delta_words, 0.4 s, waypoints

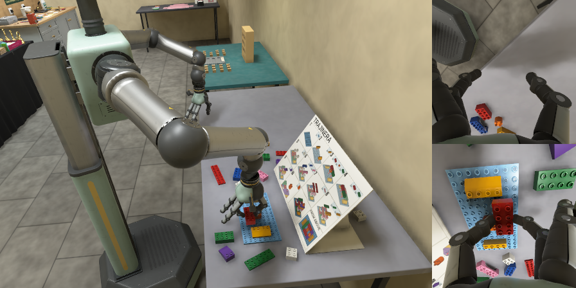R 71 749 657, 0 100 0, -100 0 -8, 25, tips 0 -22 144, 23 90 140, 0 20 145, -23 90 140. L -121 738 1356, 0 100 1, 68 -1 73, 76, tips 0 48 145, 23 -102 129, 0 -46 146, -23 -101 131. Base. Camera 1558, -3 57 82, 100 6 0

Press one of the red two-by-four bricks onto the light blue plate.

R left 2 down 12 away 1 close 14t500525489i500500500m500464481r500500500 L right 0 tipaway 0 close 1t500500500i500501501m500500500r500497497 B500500500
